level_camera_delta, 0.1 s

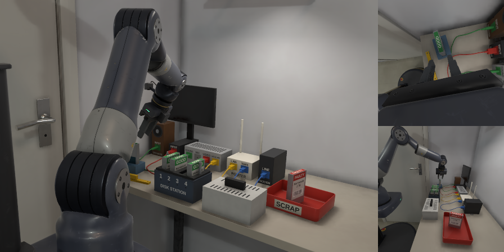R -145 310 1218, -44 86 24, 49 1 87, 34. Camera 460, 1 23 97, 100 -3 0

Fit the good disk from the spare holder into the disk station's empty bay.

R483511512500497500500
